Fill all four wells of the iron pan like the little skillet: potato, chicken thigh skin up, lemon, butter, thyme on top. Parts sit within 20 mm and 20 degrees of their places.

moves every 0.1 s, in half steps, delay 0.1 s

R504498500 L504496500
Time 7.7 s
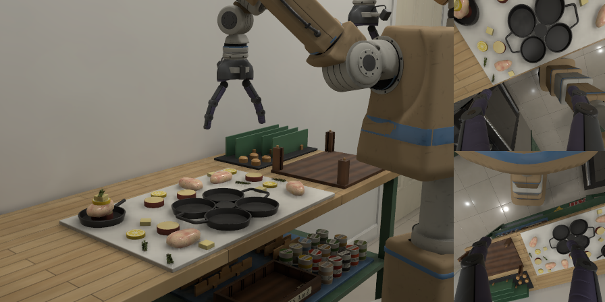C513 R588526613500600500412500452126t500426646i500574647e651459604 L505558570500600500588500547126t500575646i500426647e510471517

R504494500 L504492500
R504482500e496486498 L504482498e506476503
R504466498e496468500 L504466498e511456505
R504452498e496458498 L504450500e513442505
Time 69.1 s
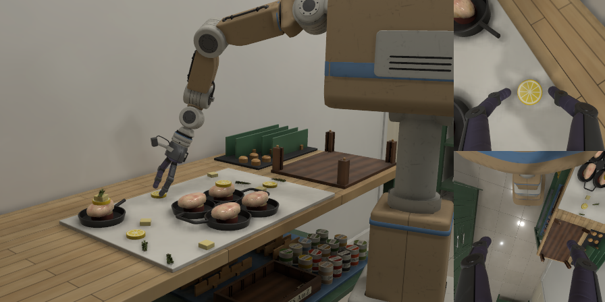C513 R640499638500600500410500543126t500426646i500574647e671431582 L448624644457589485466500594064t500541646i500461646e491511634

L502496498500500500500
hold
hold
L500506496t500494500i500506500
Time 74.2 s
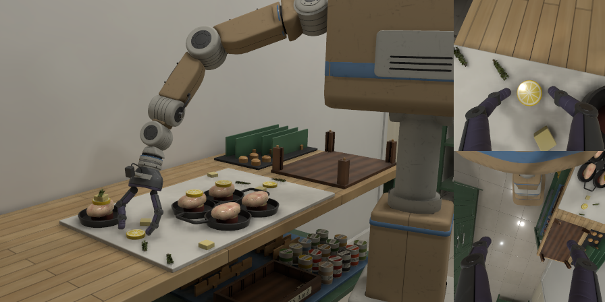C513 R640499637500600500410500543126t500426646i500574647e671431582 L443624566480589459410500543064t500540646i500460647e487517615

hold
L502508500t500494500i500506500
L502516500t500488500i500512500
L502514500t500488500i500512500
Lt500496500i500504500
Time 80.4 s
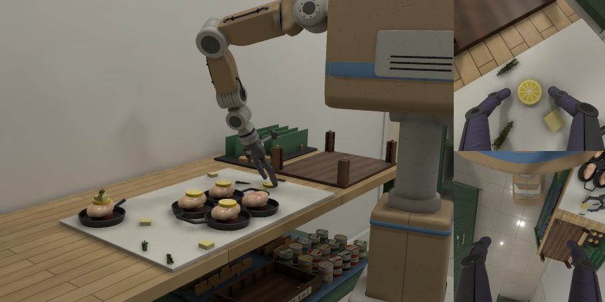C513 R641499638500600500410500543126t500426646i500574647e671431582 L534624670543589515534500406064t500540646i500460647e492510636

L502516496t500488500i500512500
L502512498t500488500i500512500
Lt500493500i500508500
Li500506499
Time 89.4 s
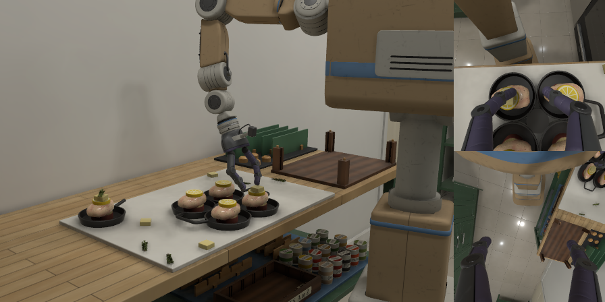C513 R641499638500600500410500543126t500426646i500574647e671431582 L512607598535589470435500424044t500530646i500470647e491493638

L450514399
L450516401
L450516401
L450516399500498500500
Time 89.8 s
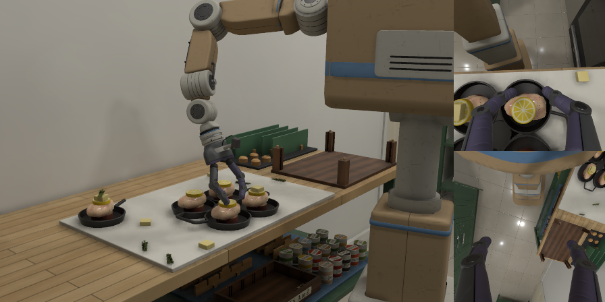C513 R640499638500600500410500543126t500426646i500574647e671431582 L501611577535589470435500424044t500530646i500470647e487504628

L450518401
L452524401
L457530410
L468536433
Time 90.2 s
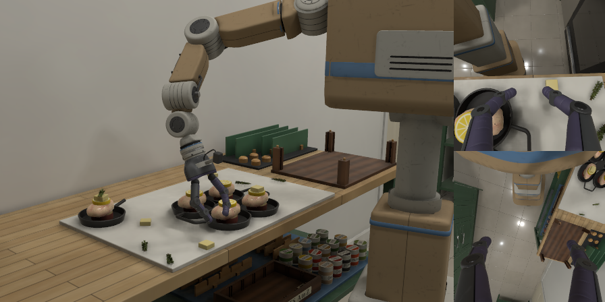C513 R640499637500600500410500543126t500426646i500574647e671431582 L491615557536588470436501423044t500530646i500470647e486514610

L479540460
L490530481500500504500
L497516494
hold
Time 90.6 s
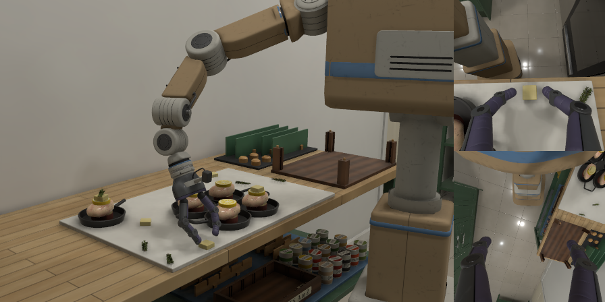C513 R640499637500600500410500543126t500426646i500574647e671431582 L487622550536589471436501423044t500530646i500470647e487520602

hold
hold
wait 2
L502498500
hold
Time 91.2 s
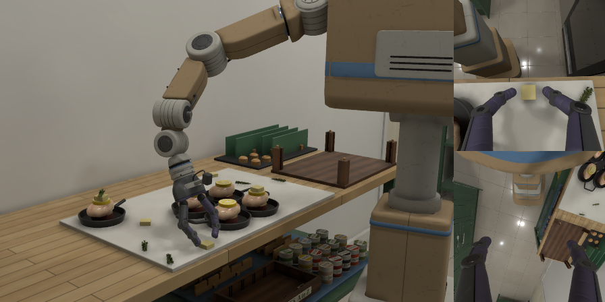C513 R640499637500600500410500543126t500426646i500574647e671431582 L487623550535589471436500423044t500530646i500470647e487520601

hold
L500498500
hold
L502496500
L502502500t500488500i500512500
L502514500
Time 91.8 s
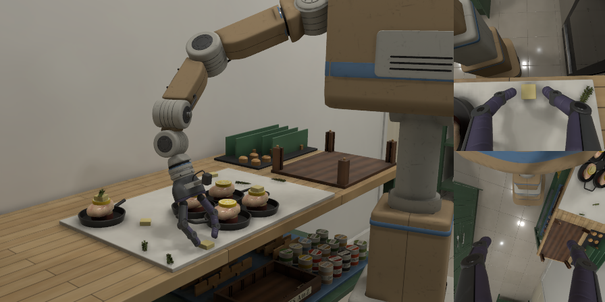C513 R640499637500600500410500543126t500426646i500574647e671431582 L487623550535589471436500423043t500530646i500470647e488520601

L502516500t500487500i500512500
L502508500t500497499i500504499
Lt500497498i500505498
hold
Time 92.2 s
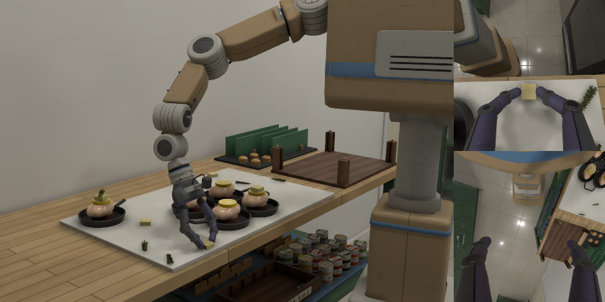C513 R640499637500600500410500543126t500426646i500574647e671431582 L487626550535589471436500423024t500520646i500479647e488522600

L502492504t500497499
L503478508
L508464521
L517456542
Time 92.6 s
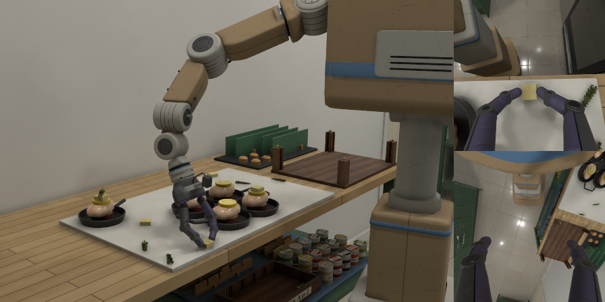C513 R640499637500600500410500543126t500426646i500574647e671431582 L487623551535589471436500423024t500520646i500480646e487519604

L523452564
L529454581
L530458589500502498500
L533460591
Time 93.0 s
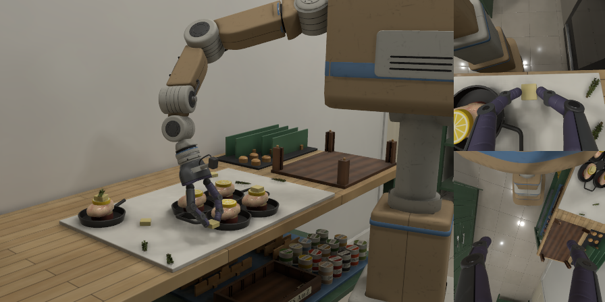C513 R640499637500600500410500543126t500426646i500574647e671431582 L491615563534589471436499423024t500520646i500480646e486511617

L532464587
L529472579
L524484570
L519496556
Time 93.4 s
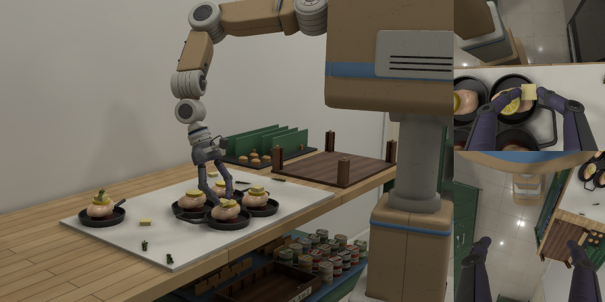C513 R640499638500600500410500543126t500426646i500574647e671431582 L497609582534589470435500424024t500520646i500480646e488500632

L515508539
L508514517
L502516504
L500510498
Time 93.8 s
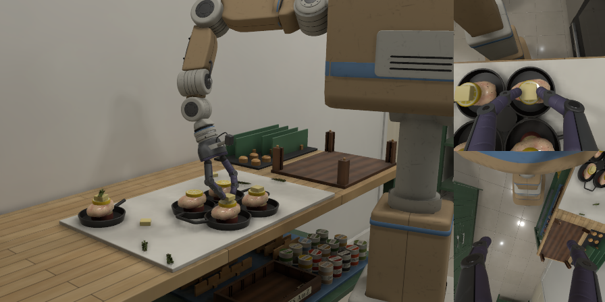C513 R640499638500600500410500543126t500426646i500574647e671431582 L500610591535589470435500424024t500520646i500480646e489498634

L502504498
hold
hold
hold
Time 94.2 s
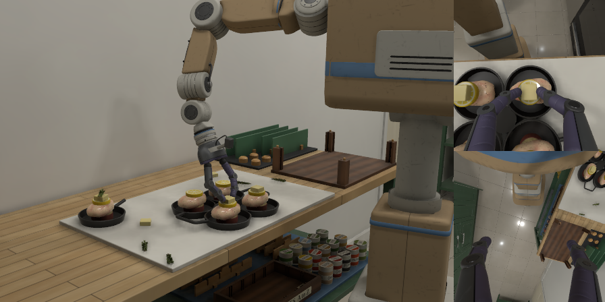C513 R641499637500600500410500543126t500426646i500574647e671431582 L500611591535589470435500424024t500520646i500480646e489498634

L502498498t500498499i500503499
Lt500499500i500501500
L502496496t500501500i500499500
L500492496500502500500t500503500i500497500
L498478496t500505500i500495500
L490466497502506502500t500510500i500491500
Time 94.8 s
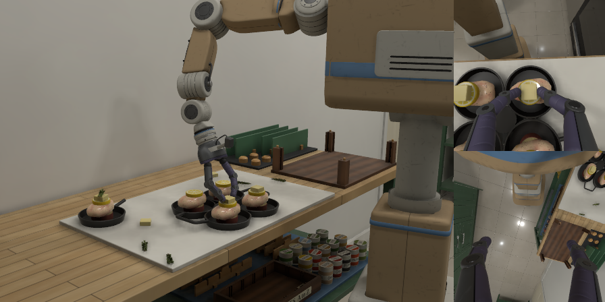C513 R640499638500600500410500543126t500426646i500574647e671431582 L500611591535589470435500424028t500522646i500478646e489497635

L465466496504516504500t500508500i500493500
L439476493507528505500t500505500
L418496491509538507500
L406512491509542507500
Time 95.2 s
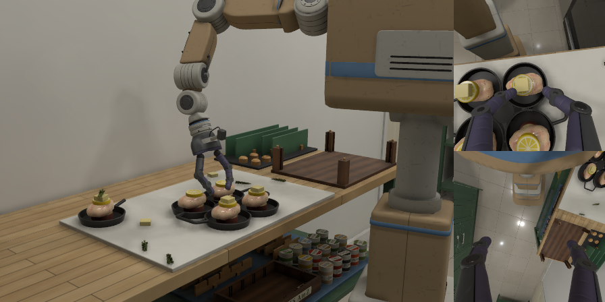C513 R641499638500600500410500543126t500426646i500574647e671431582 L490605590528591469424500434044t500531646i500470646e490494637

L404524491509544507500
L400528491511544507500
L402532489513544507500
L406532489513542507500
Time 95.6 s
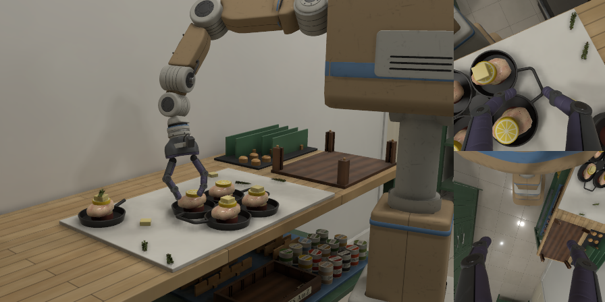C513 R640499638500600500410500543126t500426646i500574647e671431582 L472610589516593468410501457044t500531646i500470646e488499633

L408534490513542505500
L414532492511538505500
L433534492508532503500
L455532493506522503500
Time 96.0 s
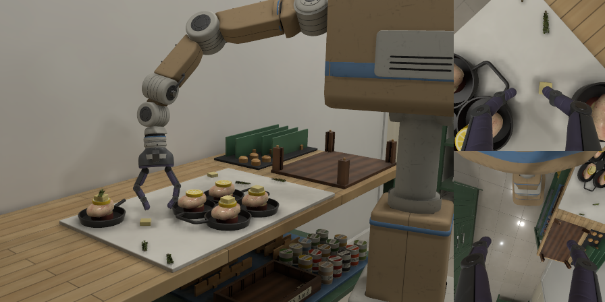C513 R640499637500600500410500543126t500426646i500574647e671431582 L451618587504596473401501488044t500531646i500470646e486511619

L477524495504512504500
L492512497
hold
hold
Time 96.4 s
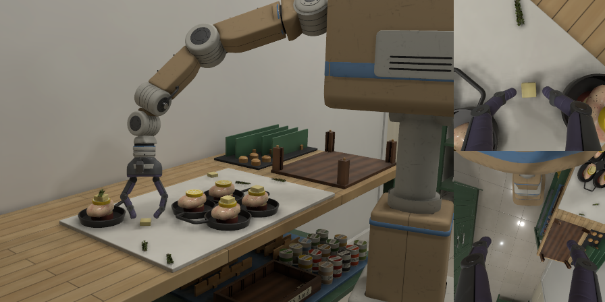C513 R640499637500600500410500543126t500426646i500574647e671431582 L446623586501597475400500496044t500531646i500470646e487516615

hold
L502508500t500494500i500506500
L502518498t500488500i500512500
Lt500488500
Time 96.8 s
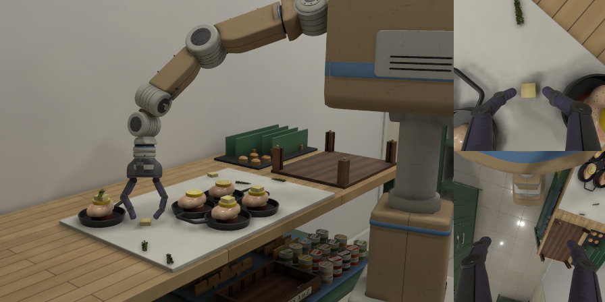C513 R640499637500600500410500543126t500426646i500574647e671431582 L446624587501597475400500496042t500530646i500471646e487516615

L504502498t500490500i500511500
Lt500498499i500504499
L504496500i500504498
L509486505500506500500t500498498
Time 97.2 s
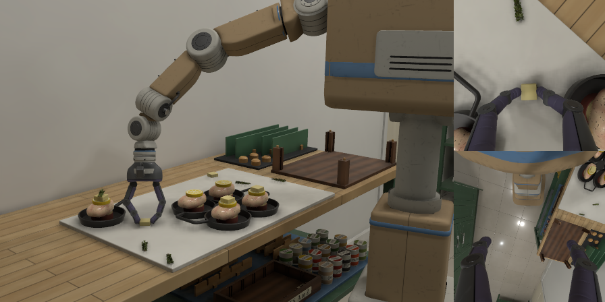C513 R640499637500600500410500543126t500426646i500574647e671431582 L446626586501597475400500496025t500520646i500479647e487518613

L517474512500512500500t500495499i500506499
L533462522500522500500
L548456533500532500500
L561448543500542500500
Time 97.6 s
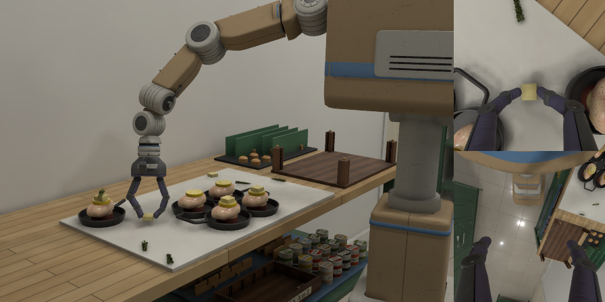C513 R640499637500600500410500543126t500426646i500574647e671431582 L449622589499597476400500504024t500520646i500479647e487512621

L572446550500548498500
L576446552500550498500
L574452548500548498500
L572460546500548498500
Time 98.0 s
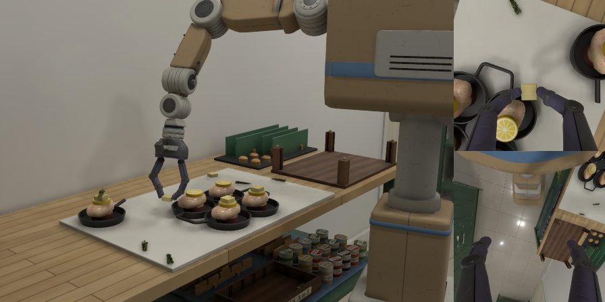C513 R641499638500600500410500543126t500426646i500574647e671431582 L462612600490597477407499536024t500520646i500479647e489495636

L565474543498544498500
L550496534498534498500
L535514524500524498500
L519522510500512498500
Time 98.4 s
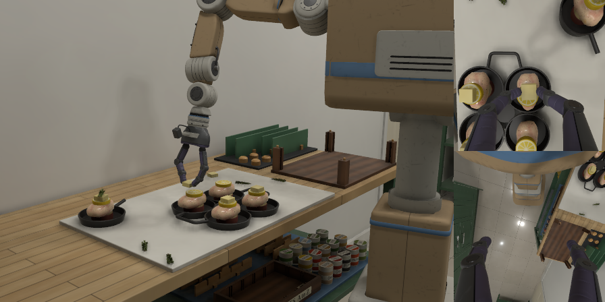C513 R641499638500600500410500543126t500426646i500574647e671431582 L474607609484597481422500563024t500520646i500479647e493486642

L508520501
L504512498
L502506498502500500500
hold
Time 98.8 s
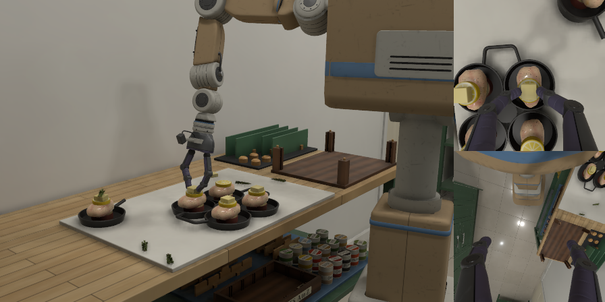C513 R640499637500600500410500543126t500426646i500574647e671431582 L477611611484597481426501567024t500520646i500479647e492489640

hold
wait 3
L502498496
hold
hold
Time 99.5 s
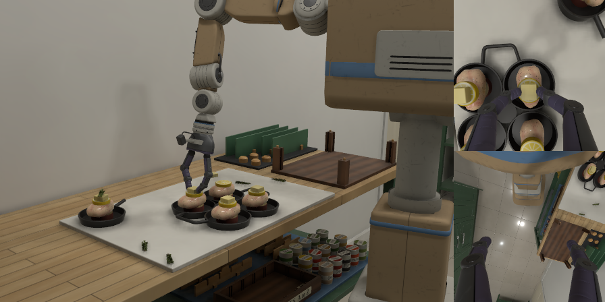C513 R640499638500600500410500543126t500426646i500574647e671431582 L477611611484597482426500567024t500520646i500480647e492489640

L500498496
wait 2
Lt500498500i500504499
L502496496t500499500i500501500
L502494498t500502500i500498500
L502490500500502500500t500504500i500496500
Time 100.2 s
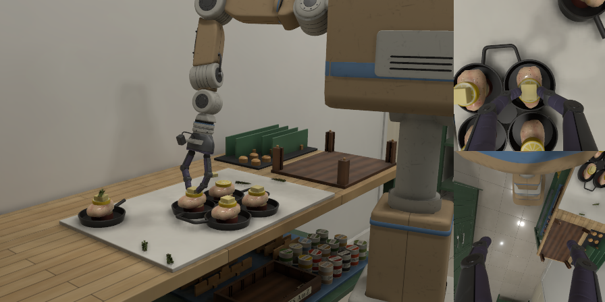C513 R640499638500600500410500543126t500426646i500574647e671431582 L477611611484597482426500567026t500521647i500479647e492489640

L503480506500506500500t500509499i500491499
L504470518500512500500t500509499i500491499
L507474547500530500500i500494500
L513486577500546500500
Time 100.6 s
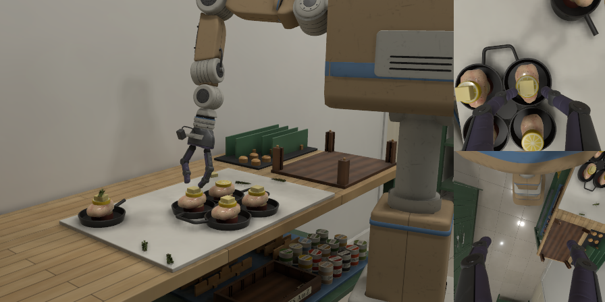C513 R641499637500600500410500543126t500426646i500574647e671431582 L477607616482597484434500575043t500530646i500470647e494484643

L515500597500558500500
L516508603500564500500e507504511
L516514607500566500500
L516516607500566500500
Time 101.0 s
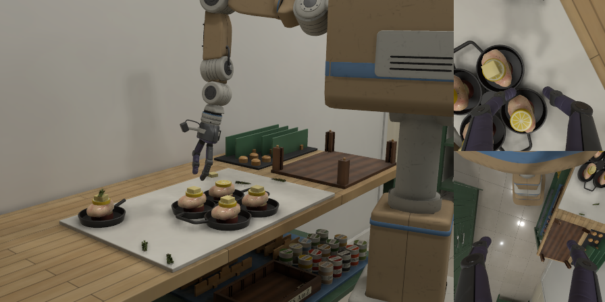C513 R640499638500600500410500543126t500426646i500574647e671432582 L480609637477597492472501596045t500531646i500470647e495484645

L514516607502564500500
L514516607502564502500
L514516607502566502500
L514516607502566500500
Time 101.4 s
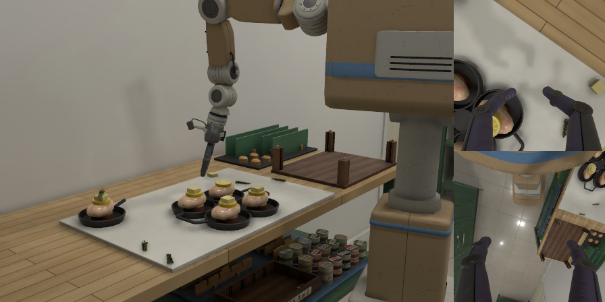C513 R640499638500600500410500543126t500426646i500574647e671431581 L483613661476597504519501598045t500531646i500470647e494491643

L514516605502566500500
L514516605502566500500
L512516601500564502500
L511520595500560502500
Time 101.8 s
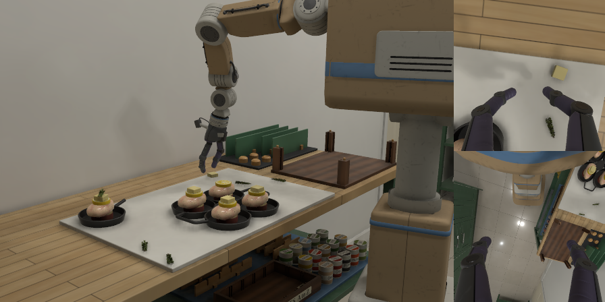C513 R640499638500600500410500543126t500426646i500574647e671431581 L485617684481597514561500579045t500531646i500470647e492507638

L513524575502548500500
L510526555502536500500
L507518529502522502500
L503508510
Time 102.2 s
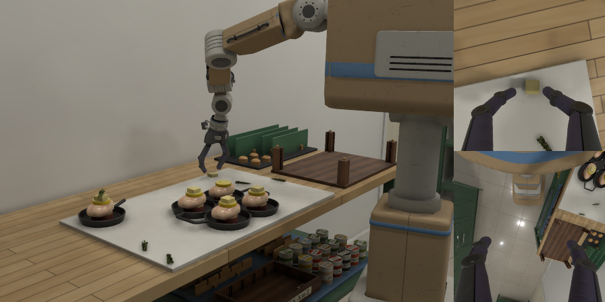C513 R641499638500600500410500543126t500426646i500574647e671431581 L487623697486597519579500561045t500531646i500470647e497520639

L500500498
hold
hold
L502496496
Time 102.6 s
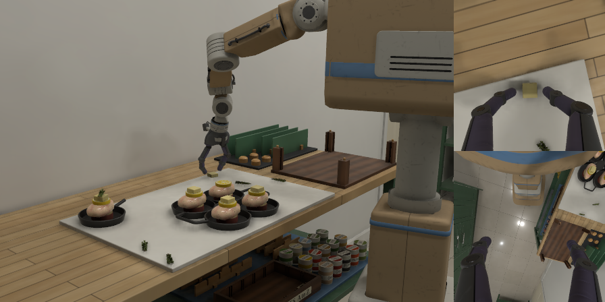C513 R640499637500600500410500543126t500426646i500574647e671431581 L487623697485597520580500560045t500531646i500470647e497521639

L502498496t500495500i500507499
L502508496t500489500i500513499
L502516496t500489501i500513500
L502512496t500489500i500511500
L500502496500500500500t500498499i500504499
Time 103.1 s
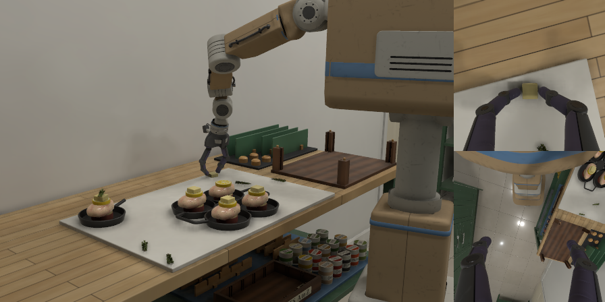C513 R641499638500600500410500543126t500426646i500574647e671431581 L487625697485597519580500560026t500522646i500479647e498523640

Li500504498
L501494494500498500500
L504484483500488500500t500495499i500506498
L506472469500476500500i500505499
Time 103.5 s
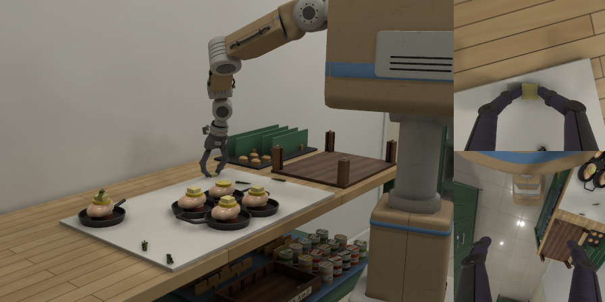C513 R640499638500600500410500543126t500426646i500574647e671431581 L487626696485597519579500561025t500522646i500481646e498522639

L509466443500454500500
L514464416500436500500
L519462399500422500500
L518464395500414500500
